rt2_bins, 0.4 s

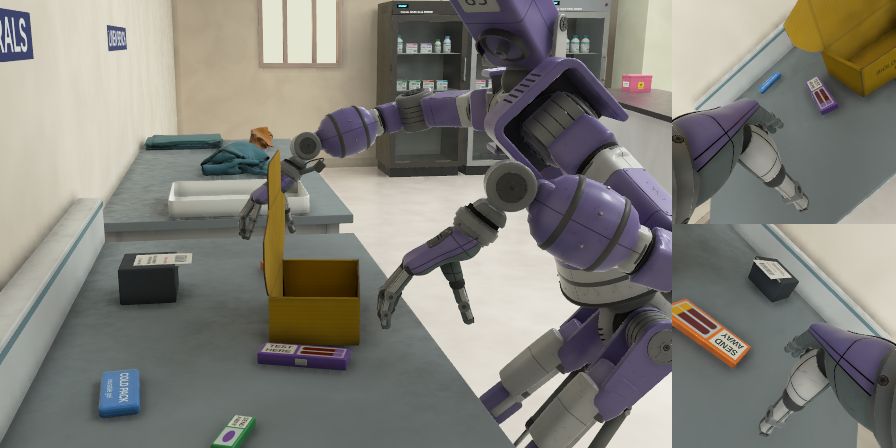R 596 -337 869, 0 0 -100, 88 48 0, 96, tips 15 -12 123, 21 106 124, 4 106 125, -13 107 122. L 294 382 927, 0 0 -100, -100 0 0, 96, tips 15 12 123, 21 -106 124, 4 -106 125, -13 -107 122. Base. Camera 407 1408 1311, 2 -97 -24, -100 -2 0

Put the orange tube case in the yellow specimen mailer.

0 128 128 128 128 128 128 0 128 128 128 128 128 128 128 128 128 128 128 128 128 128 128 128 128 128 0 128 128 128 128 128 128 128 128 128 128 128 128 125 179 122
